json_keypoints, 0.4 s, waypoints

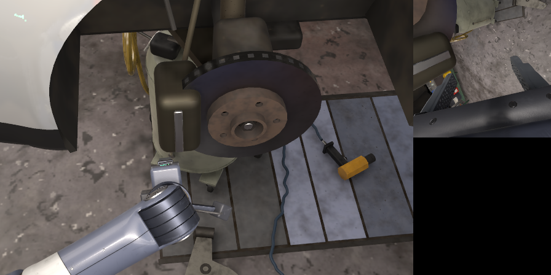R 367 243 1447, 2 67 -75, 6 -75 -66, 86. Camera 358 -325 2355, 8 59 -80, 99 -11 2
{"arm": {"points": [364.8, 162.7, 1536.6, 364.4, 282.1, 1482.3, 370.6, 203.1, 1411.9]}}

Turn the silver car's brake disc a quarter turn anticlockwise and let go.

{"arm": {"points": [455.0, 151.1, 1522.3, 452.5, 282.3, 1525.0, 462.5, 241.6, 1427.6]}}
